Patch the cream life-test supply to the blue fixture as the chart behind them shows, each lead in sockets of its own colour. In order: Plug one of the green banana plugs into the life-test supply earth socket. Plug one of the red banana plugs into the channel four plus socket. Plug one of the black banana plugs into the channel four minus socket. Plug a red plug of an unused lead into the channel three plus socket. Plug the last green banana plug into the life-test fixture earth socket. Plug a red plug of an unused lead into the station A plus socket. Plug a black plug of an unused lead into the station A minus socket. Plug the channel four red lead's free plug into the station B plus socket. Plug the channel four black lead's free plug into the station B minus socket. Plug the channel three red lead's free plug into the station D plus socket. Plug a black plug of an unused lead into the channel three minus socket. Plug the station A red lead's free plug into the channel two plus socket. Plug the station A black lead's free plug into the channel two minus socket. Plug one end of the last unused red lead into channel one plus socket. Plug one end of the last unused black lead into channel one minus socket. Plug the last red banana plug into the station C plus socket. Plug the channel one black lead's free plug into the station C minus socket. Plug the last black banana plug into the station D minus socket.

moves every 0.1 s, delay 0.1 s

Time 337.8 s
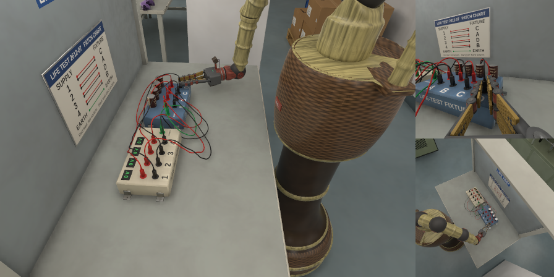C543 R471661523404506472472498596011e553557521

R501510498500501495500
R501502498499501497500
R501498499499500498500
R501495499499500500500
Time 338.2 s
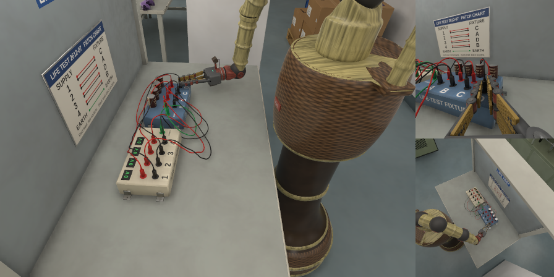C543 R471661523404507472472499596011e553556521

hold
R501494499
hold
hold
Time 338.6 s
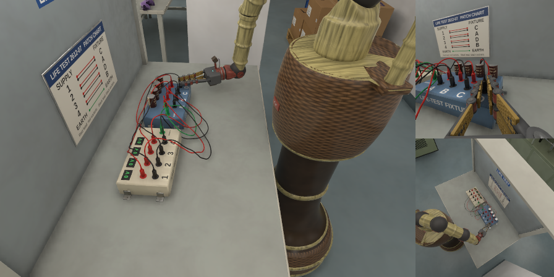C543 R471661523404508473472499596011e553554521

R501495500500500501515
hold
hold
hold
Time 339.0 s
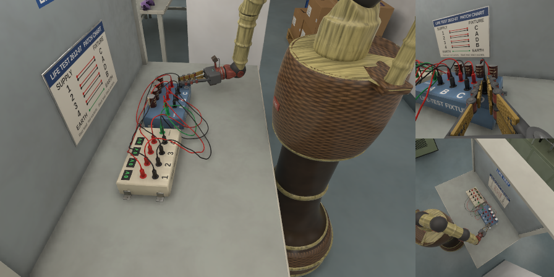C543 R471660523404508472472499596013e553554521

hold
hold
R501500498
hold
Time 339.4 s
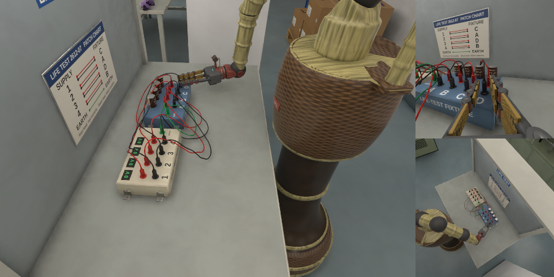C543 R471660524404507472472499596026e553554521

R505498500
R512497502
R521494505
R529489507
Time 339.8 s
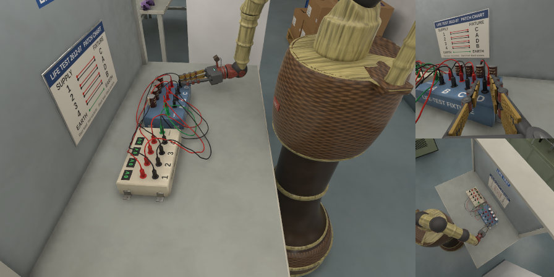C543 R474660524404507473472499596026e555553521

R534480509501500497500
R537470510502500492500
R530471507503499491500
R516484502502499494500
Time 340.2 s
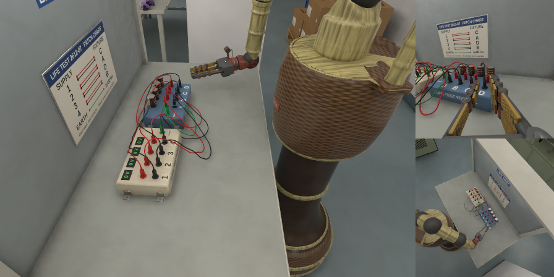C543 R488651529405515474473499596026e564542526

R504496499e499495503
Re497502503
hold
hold
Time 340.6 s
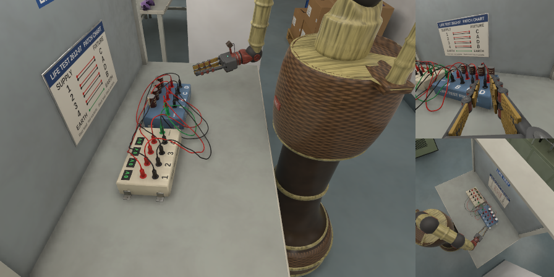C543 R490649529405518473472499596026e566535527

R513481502502500493540
R523465505504500486540
R527455507506500483540
R525458504505499482540
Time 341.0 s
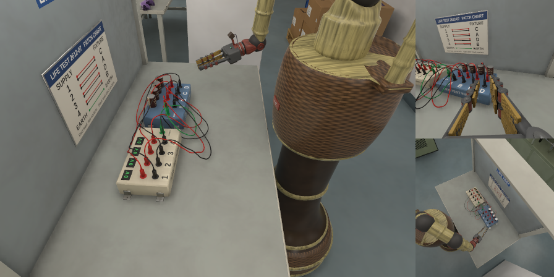C543 R496641531408531475473499596026e569522525

R520459506505499484540
R517462506504499486540
R515467504503499488540
R513471503502500491540
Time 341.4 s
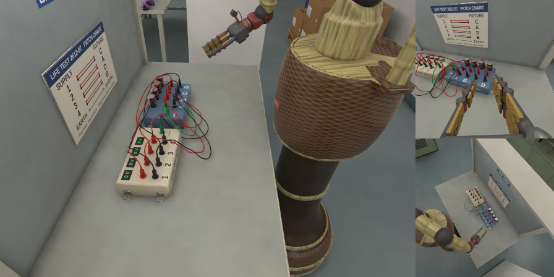C543 R504625533418552477473499596047e575494517

R510476502501500495540
R507482501501499498540
R504489501500499499540
R502495500500499500540
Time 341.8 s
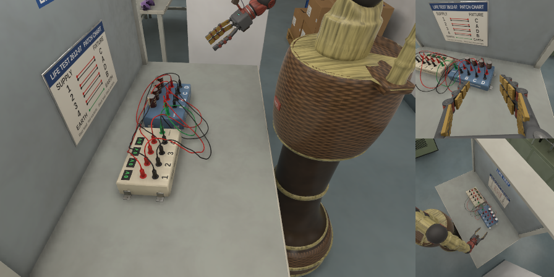C543 R507616534421558478473499596082e579481510

R501498499500500500540
R501498499500500500537
R501498498
hold
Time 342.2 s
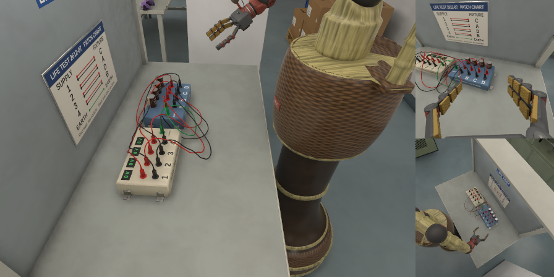C543 R507616534422558478472499596117e579481510

hold
hold
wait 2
Re496499510
R501499500
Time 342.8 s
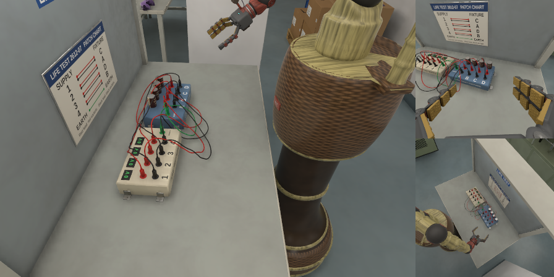C543 R507616534422558478472499596132e579481510

hold
hold
hold
R498504497500500502460
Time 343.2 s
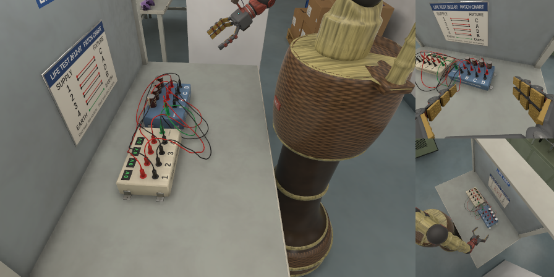C543 R507616534422558478472499596132e578480511

R495512497499500505460
R492522496498500508460e491533522
R489528496497500510500e489542528
R487533495496501513500
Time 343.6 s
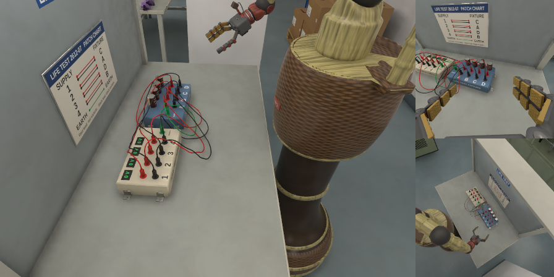C543 R505622533418553477472499596132e576487516

R485536494495501516460
R483536493495501518460
R482536493495501518460
R481536492495501517460
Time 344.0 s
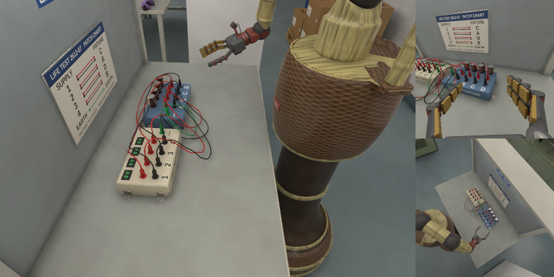C543 R498637532409533473472500596105e571513527

R480535492496501516460
R478530492497501512460
R478524492498501508460
R478516493499501504460
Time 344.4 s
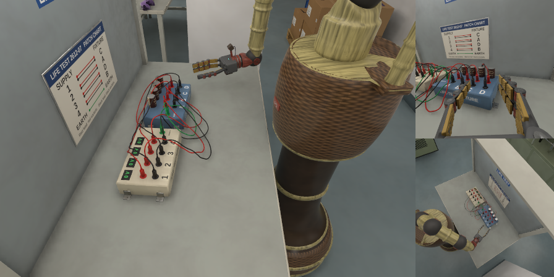C543 R489652529405511472472500596069e564542530

R481511493500501502463
R484504495
R489501496
R494499498
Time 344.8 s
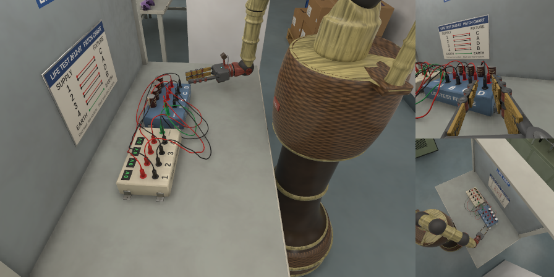C543 R480658526404506472472499596033e558551527

hold
hold
hold
hold
R495499497
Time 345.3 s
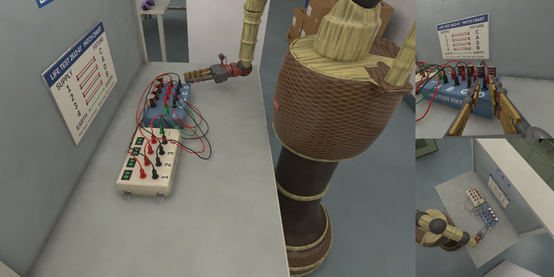C543 R478658526404506473472499596023e557551527

R490500495500500499500
R486500494
R487500495
R490500496
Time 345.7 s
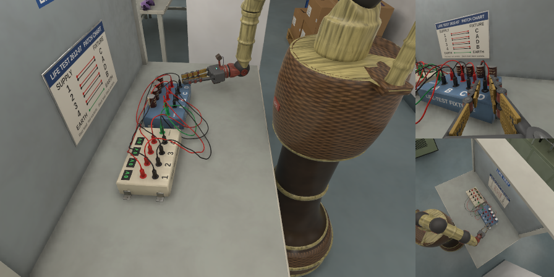C543 R474659525404507472472499596023e554551525

R493499497
hold
hold
R501498499
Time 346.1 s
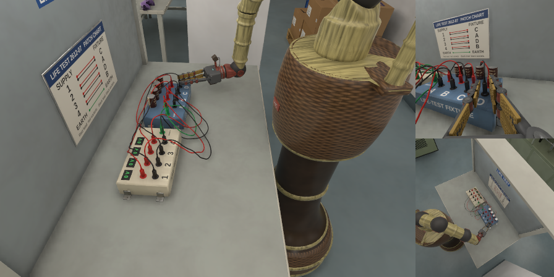C543 R471659523404507473472499596023e551552523

hold
R501498499500500500478
hold
hold
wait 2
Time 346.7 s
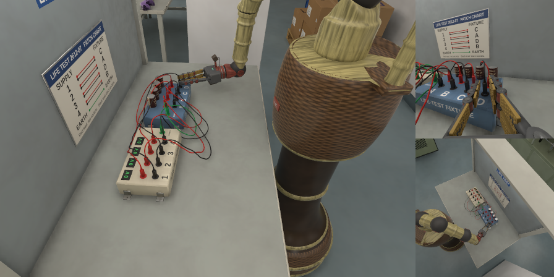C543 R471659523404507473472500596022e551552523

hold
hold
hold
hold
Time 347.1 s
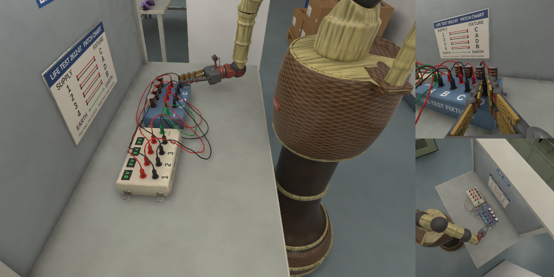C543 R471659523404507473472500596012e551552523

hold
hold
hold
R501496499
R501494499500500501500
